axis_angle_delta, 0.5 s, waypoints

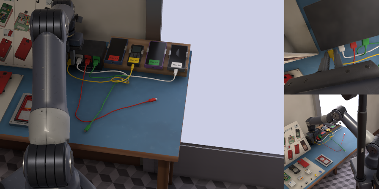R 470 445 55, 0 0 -100, 58 -81 0, 15. Base. Camera -308 -680 1193, 52 50 -70, 70 -71 1

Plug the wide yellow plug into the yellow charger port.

position: 1.4 1.0 0.0; gripper: 0.0
base: 0.0 0.0 0.0
